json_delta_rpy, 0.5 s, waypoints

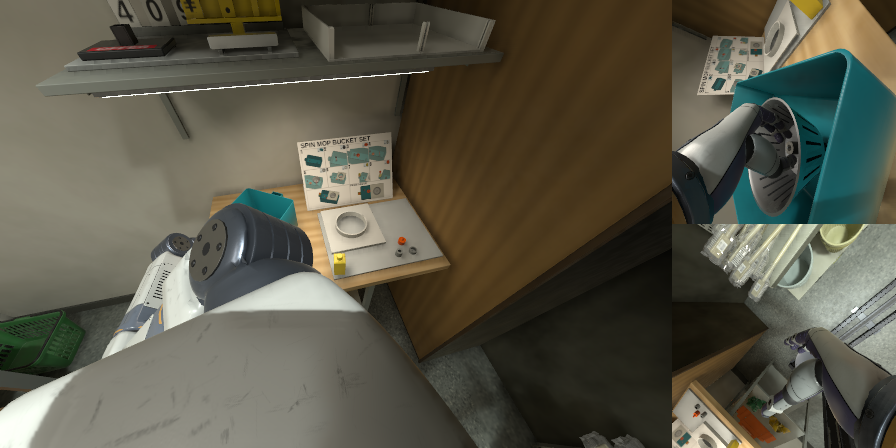R 304 -328 214, 33 86 -40, 19 -47 -86, 96, tips 15 -12 123, 21 106 124, 4 106 125, -13 107 122, -28 104 102. L -25 613 97, -2 39 -92, -100 -9 -1, 26, tips 14 -25 124, 24 -64 125, 5 -66 125, -10 -43 57, -22 -41 51. Base. Head 62 49. Camera 87 69 752, 31 58 -76, 88 -47 0

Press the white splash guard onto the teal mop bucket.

{"right": {"position": {"x": 0.2, "y": -0.6, "z": -1.0}, "rotation": {"roll": -0.4, "pitch": -0.4, "yaw": 0.0}}, "left": {"position": {"x": 27.0, "y": 8.3, "z": 90.0}, "rotation": {"roll": 0.2, "pitch": 0.5, "yaw": 0.0}, "grip": 0.69, "thumb": {"thumb_x": 1.0, "thumb_y": 19.3, "thumb_z": -0.4}, "index": {"index_x": -0.1, "index_y": -22.4, "index_z": -0.1}, "middle": {"middle_x": 1.0, "middle_y": -21.7, "middle_z": -0.4}, "ring": {"ring_x": 0.0, "ring_y": 2.8, "ring_z": 6.7}, "little": {"little_x": 1.1, "little_y": 1.8, "little_z": 7.4}}, "base": {"forward": 0.1, "left": 0.0, "turn_left": 0.0}, "head": {"pan": -0.1, "tilt": 0.0}}
